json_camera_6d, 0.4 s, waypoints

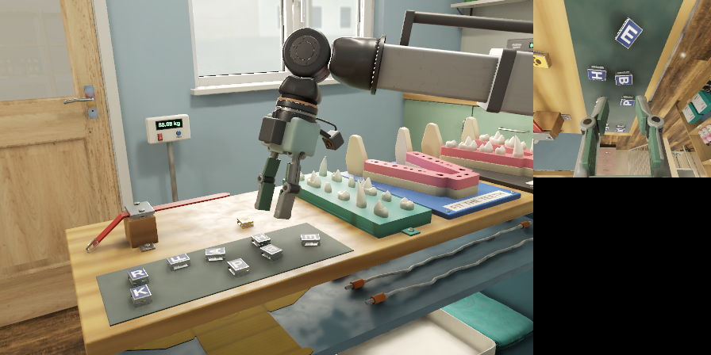R 11 42 639, -23 97 8, 61 21 -77, 36. Base. Camera 306, -4 -96 -28
{"arm": {"position": [0.011, 0.042, 0.639], "rotation": [0.760, 0.126, 0.637, 0.608, 0.209, -0.766], "gripper": 0.036}, "base": [0.000, 0.000, 0.000]}

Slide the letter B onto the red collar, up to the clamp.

{"arm": {"position": [0.014, 0.062, 0.642], "rotation": [0.749, 0.119, 0.652, 0.624, 0.203, -0.755], "gripper": 0.036}, "base": [0.000, 0.000, 0.000]}
